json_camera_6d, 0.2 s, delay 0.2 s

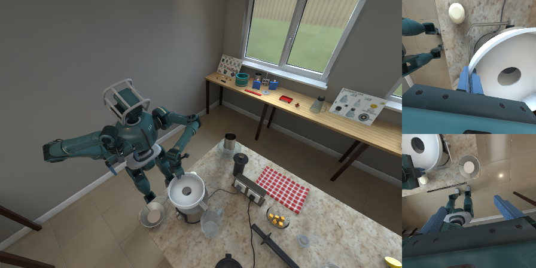R -369 153 829, 3 72 69, -68 52 -51, 110. L -139 264 1040, 3 72 69, 53 58 -63, 5. Base. Camera 1161, -3 -72 -69
{"right": {"position": [-0.369, 0.153, 0.829], "rotation": [0.730, 0.459, -0.507, -0.683, 0.519, -0.514], "gripper": 0.110}, "left": {"position": [-0.139, 0.264, 1.040], "rotation": [0.850, -0.382, 0.362, 0.525, 0.576, -0.627], "gripper": 0.005}, "base": [0.000, 0.000, 0.000]}

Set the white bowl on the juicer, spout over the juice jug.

{"right": {"position": [-0.369, 0.153, 0.829], "rotation": [0.730, 0.459, -0.507, -0.683, 0.519, -0.514], "gripper": 0.110}, "left": {"position": [-0.123, 0.284, 1.059], "rotation": [0.858, -0.369, 0.358, 0.513, 0.562, -0.649], "gripper": 0.000}, "base": [0.000, 0.000, 0.000]}
